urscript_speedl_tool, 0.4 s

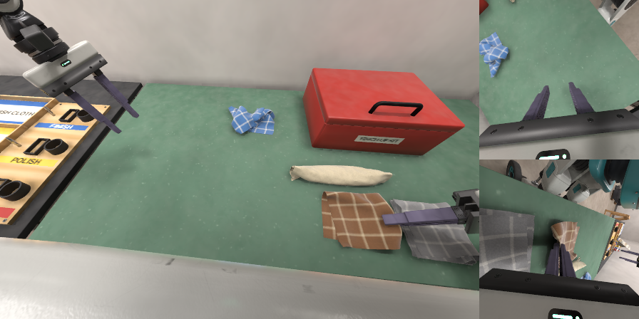R 374 429 120, -73 68 9, -67 -74 7, 4. L -311 308 349, 31 95 -4, -52 13 -84, 51. Base. Head 6 54. Camera 1269, 0 81 58, 100 0 0

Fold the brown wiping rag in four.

speedl(in_tool([0.001, -0.017, -0.005, -0.02, 0.01, 0.00]), a=5) # right
rq_move(236) # right
speedl(in_tool([0.000, 0.000, 0.000, 0.00, 0.00, 0.00]), a=5) # left
rq_move(153) # left
set_base([0.000, 0.000, 0.000])
set_head([0.00, 0.00])
